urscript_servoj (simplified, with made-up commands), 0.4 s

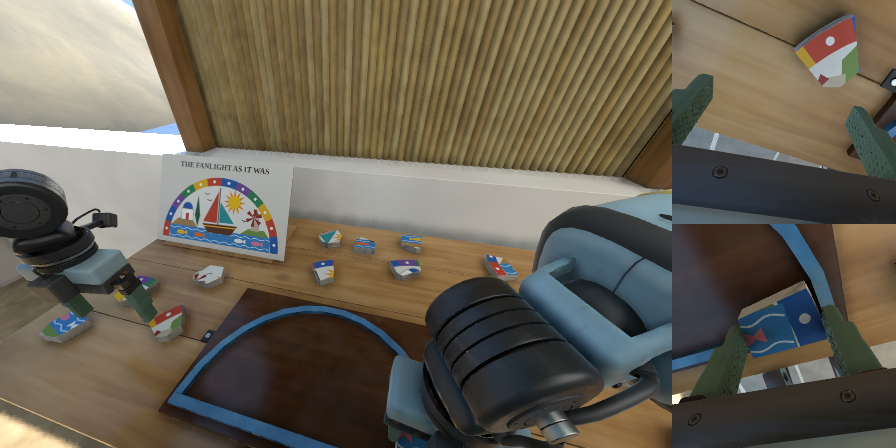R joints 150 29 -107 138 -76 70 118, 316 -94 67, 0 1 -100, -26 -97 -1, 62. L joints 147 75 -107 114 98 -94 38, 440 401 91, -1 0 -100, 0 -100 0, 110. Torso joints 326. Base. Camera 229 6 426, 83 6 -55, 7 -100 0
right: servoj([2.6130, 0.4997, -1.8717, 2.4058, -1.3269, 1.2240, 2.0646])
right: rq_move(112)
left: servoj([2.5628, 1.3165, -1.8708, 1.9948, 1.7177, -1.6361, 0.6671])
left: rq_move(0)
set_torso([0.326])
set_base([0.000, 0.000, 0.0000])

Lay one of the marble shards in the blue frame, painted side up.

right: servoj([2.5715, 0.4837, -1.9104, 2.4127, -1.4013, 1.2012, 2.0954])
right: rq_move(167)
set_base([0.000, 0.000, 0.0001])
